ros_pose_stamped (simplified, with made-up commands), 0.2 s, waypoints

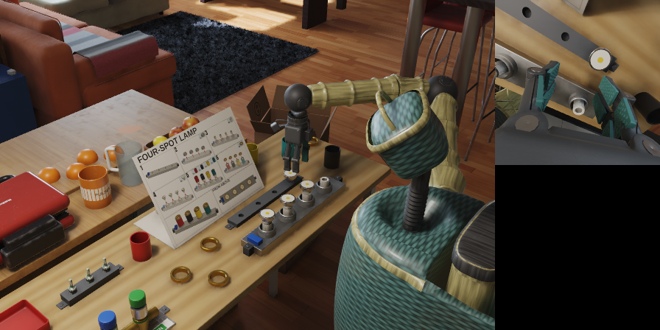R 579 -292 126, -2 0 -100, 22 -97 0, 65. Base. Camera -328 1011 1120, 55 -64 -54, -76 -65 -1
pose: {position: {x: 0.5790, y: -0.2918, z: 0.1255}, orientation: {x: -0.994, y: -0.112, z: 0.008, w: 0.001}}
gripper: {position: 0.0648}
base: {forward: 0.0000, left: 0.0000, turn_left: 0.000}

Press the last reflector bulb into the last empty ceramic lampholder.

pose: {position: {x: 0.6096, y: -0.3113, z: 0.1091}, orientation: {x: -0.994, y: -0.112, z: 0.004, w: -0.002}}
